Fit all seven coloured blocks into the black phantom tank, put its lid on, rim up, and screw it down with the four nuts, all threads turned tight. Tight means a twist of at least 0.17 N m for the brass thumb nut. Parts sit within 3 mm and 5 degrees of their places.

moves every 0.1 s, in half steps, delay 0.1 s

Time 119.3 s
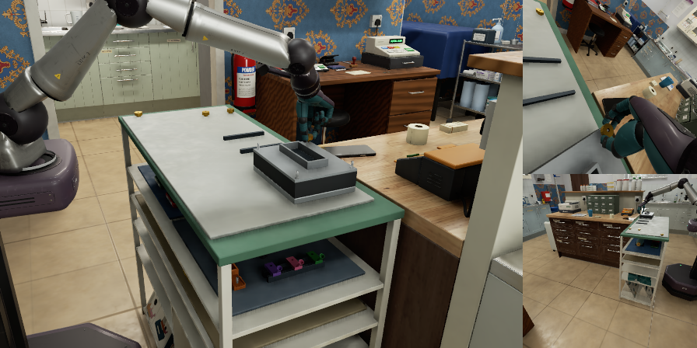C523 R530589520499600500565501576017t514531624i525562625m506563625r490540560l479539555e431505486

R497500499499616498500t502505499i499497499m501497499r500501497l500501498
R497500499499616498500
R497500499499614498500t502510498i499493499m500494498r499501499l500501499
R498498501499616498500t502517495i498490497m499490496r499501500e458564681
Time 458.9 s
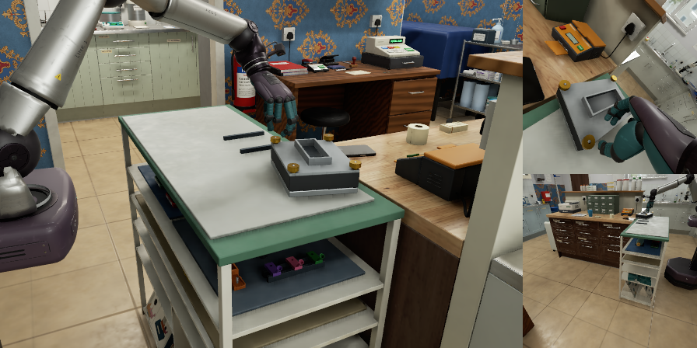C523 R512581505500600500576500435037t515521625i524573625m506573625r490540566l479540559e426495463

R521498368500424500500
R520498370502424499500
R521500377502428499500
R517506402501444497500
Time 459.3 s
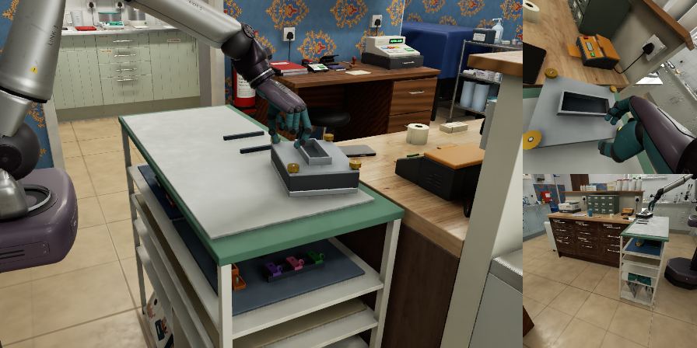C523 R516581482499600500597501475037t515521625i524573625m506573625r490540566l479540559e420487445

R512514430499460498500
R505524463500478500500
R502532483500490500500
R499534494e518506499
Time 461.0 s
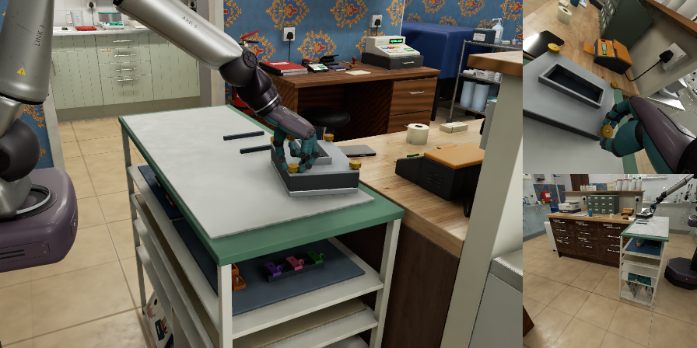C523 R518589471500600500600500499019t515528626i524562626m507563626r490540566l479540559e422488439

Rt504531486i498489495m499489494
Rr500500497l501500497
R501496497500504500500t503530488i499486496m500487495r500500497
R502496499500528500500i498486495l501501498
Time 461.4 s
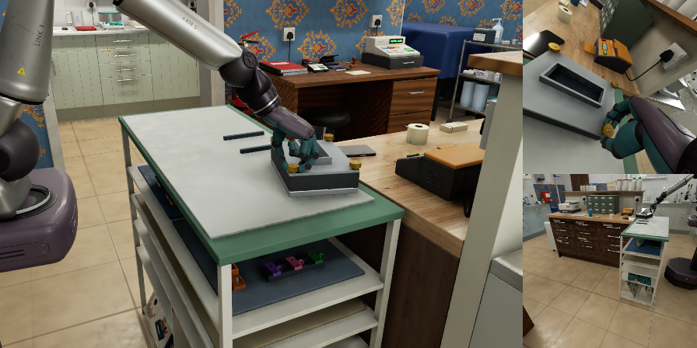C523 R517590471500600500600500499016t515531624i523562625m506563624r490540563l479540556e422488440

R502496499500554500500r500500497l500500498
R502498499499568498500t503530487l500500498
R501496497499568498500t505530487r500500497l500500498
R500496496499562498500
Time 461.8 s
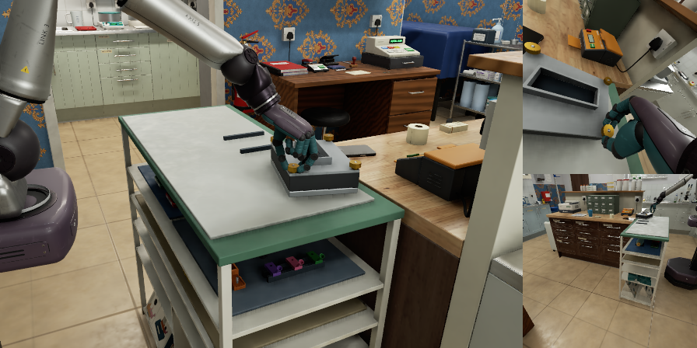C523 R517590471500600501595500470016t510531623i523560624m507563625r490540560l479540554e423489448

R499496494500554500500t511530488i498489496m499485493r500501498l500501498
R499498494500548500500
R499496494500546500500t515529488r500501498
R499498494500546500500
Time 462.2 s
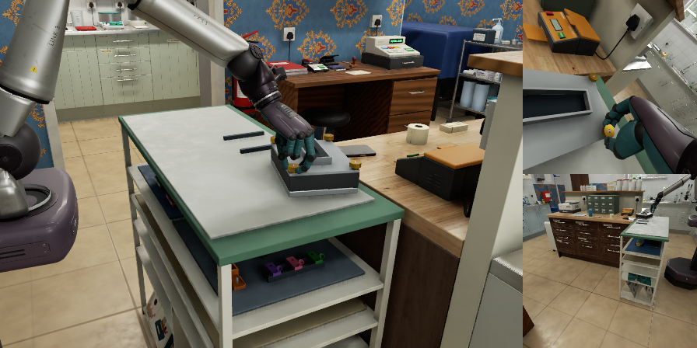C523 R518590471500600501581500442015t507532623i524559624m508564625r490541557l479541552e425491454

R497498495500546500500t516530487m498484492r499501499l500501499
R497498495498546501500
R497498495498546501500t518530487m498483492r499502499
R498496496500546500500e527522520
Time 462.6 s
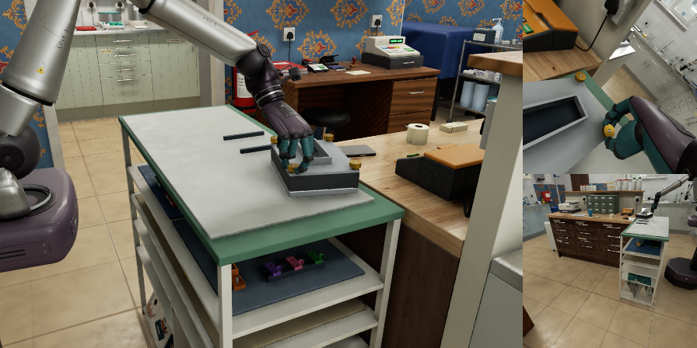C523 R517590471500600500563500422014t507533623i524561624m507562624r490542556l478542551e428495459

R502496499500542500500t518529488i497486495m498487495
R503496501501530502500
Rt519530487m499490495
Rt519529487i497484494m500494497
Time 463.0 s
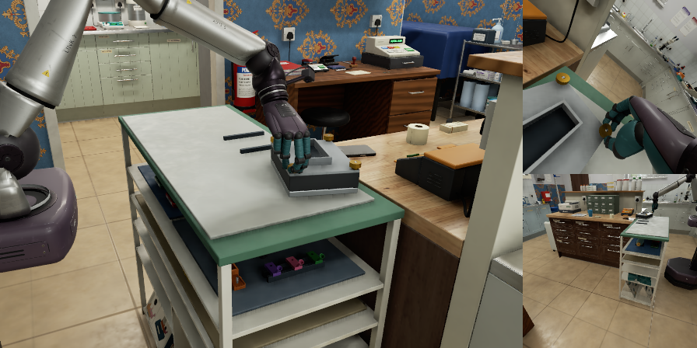C523 R517590470500600500544500410011t508533623i524562625m505557623r490543556l478542551e431497461

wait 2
Rt511515495i498492497m500497498
Rt499500500i499500500m501500500
Rt500498500i500502500m500502500
Rt501496500i500504500m500503500
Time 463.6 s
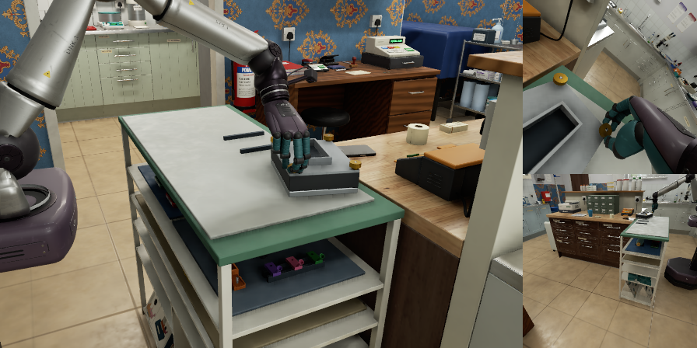C523 R517590470499600500543500410014t507532623i524563625m506559623r490543556l478542551e431498461

Rt504491500i500509500m500510501r500499502l500499501
Rt507490501i500507500m500512501r501496503l501497503
Rt507493501i499504500m500512501r500499505l500499504
Rt504498501m500504501r500499504l500499503
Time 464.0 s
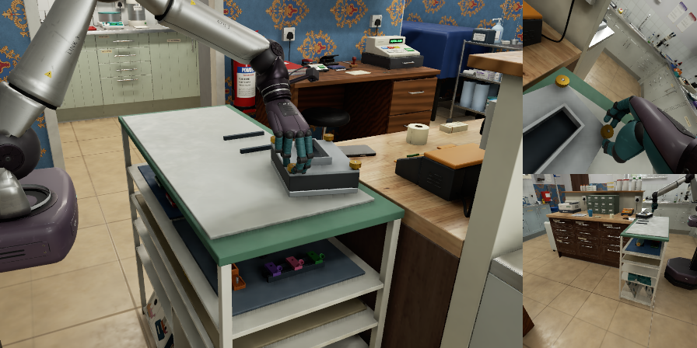C523 R518589471500600500543500410033t512522624i525571625m506570624r490540558l478540553e432498461

Rm501499501r500502505l501499506
Rr500499505
Rt501501500r500499504
Rr500500502
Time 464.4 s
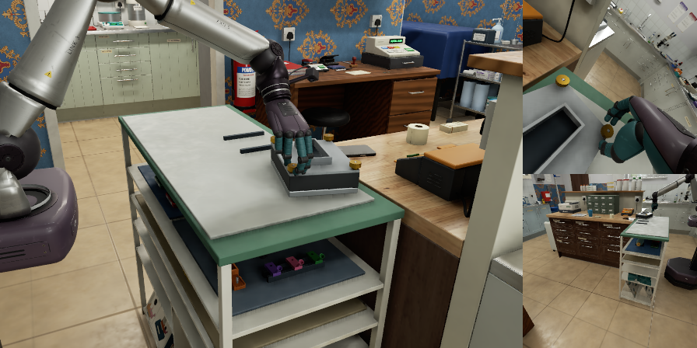C523 R518589471500600500543500410035t514522624i524571625m507571625r490541564l479539559e432498461

R498500496r500500501
hold
R498482496
R496452497501498497500
R485424494501488497500t500487500i500513500m500513500
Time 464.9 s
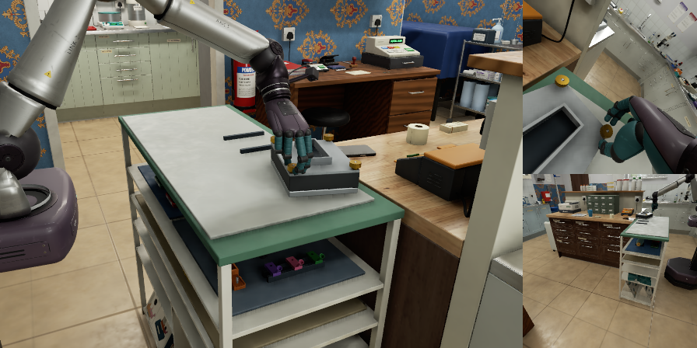C523 R518587471500600500543500410034t515522624i524571625m507571625r490540566l479539559e430497460

R465412487502470499500t500482500i500518500m500518500
R446412480500452500500
R428416473500438500500
R427428474499436498500i500502500
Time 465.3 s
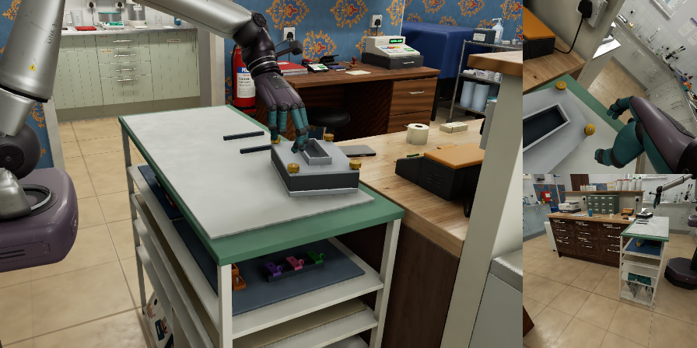C523 R510572468501600501564500423068t515505624i524588625m507589625r490540566l479539559e416487450

R437442477499446498500
R456462486500462500500
R476480490498480501500
hold
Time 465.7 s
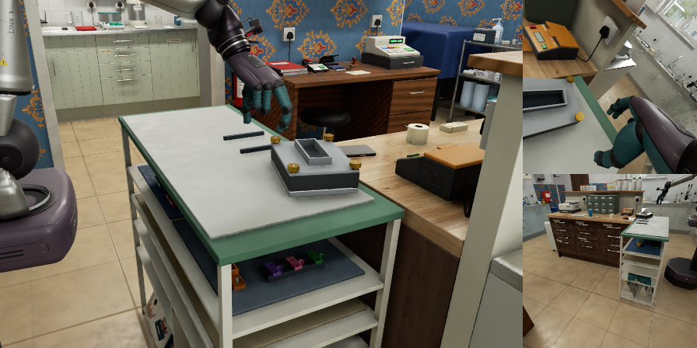C523 R501564466501600500582499443070t515504624i524589625m507589625r490540566l479539559e402482440

R498498496500498500500
hold
hold
hold
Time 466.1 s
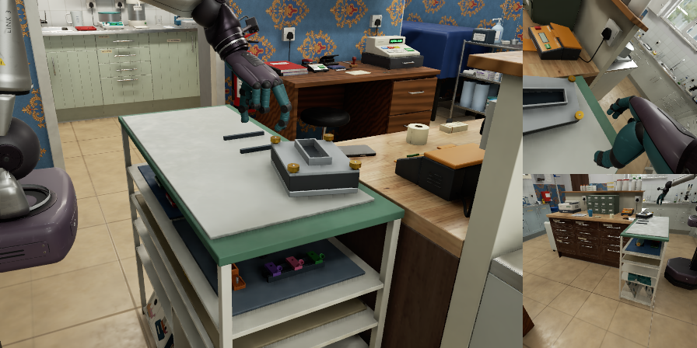C523 R501564465501600500582499443070t515504624i524589625m507589625r490540566l479539559e402482440

hold
hold
hold
hold
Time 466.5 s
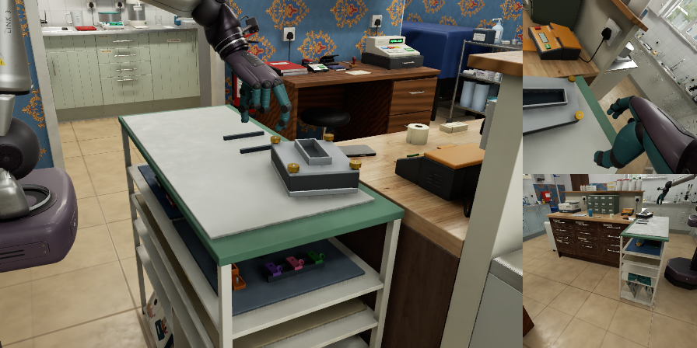C523 R501564465501600500582499443070t515504624i524589625m507589625r490540566l479539559e402482440

hold
hold
hold
hold
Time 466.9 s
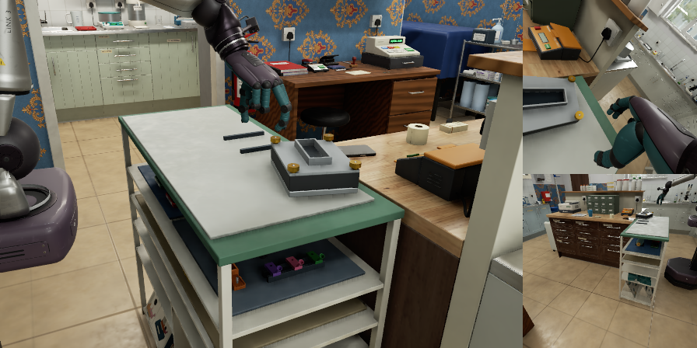C523 R501564465501600500582499443070t515504624i524589625m507589625r490540566l479539559e402482440

done
